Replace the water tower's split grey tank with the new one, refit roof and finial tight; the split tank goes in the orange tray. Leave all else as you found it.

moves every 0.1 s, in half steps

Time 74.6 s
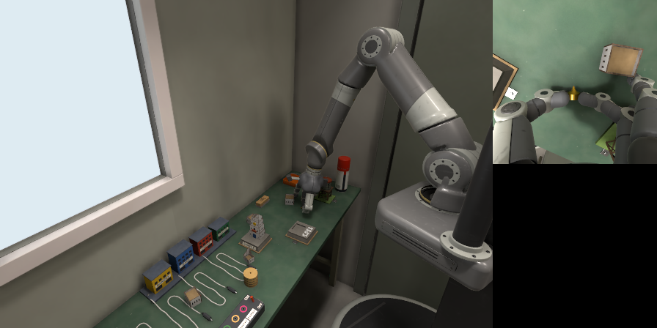C526 R558673494484599505508496600013t500479658i530595676m500515660r470608670e601515465

R514500533499498507500
R505498546500494506500
R500500547500492503500
R497506534
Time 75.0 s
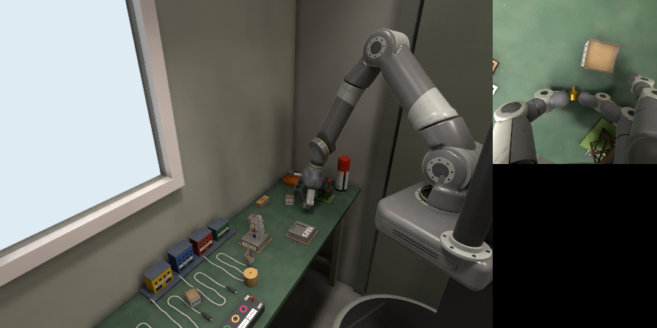C526 R559673503480598504504496600013t500479658i530594676m500515660r470608670e608517471

R497508519500498500500
hold
hold
hold
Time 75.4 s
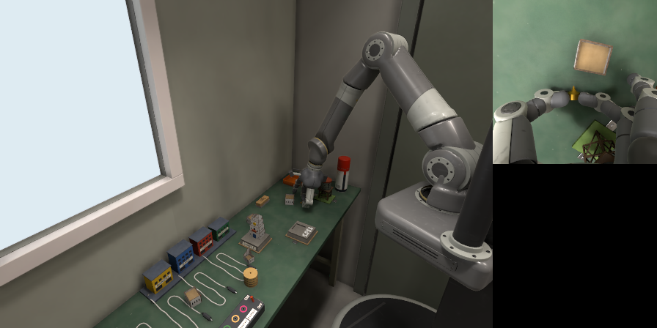C526 R559674505480598505503496600013t500479658i530594676m500515660r470609670e608519473

Rt500504498m500494497
Rt500501499m500498499
Rt500499500m500501500
Rt500498500m500502500
Rt500496500m500504500
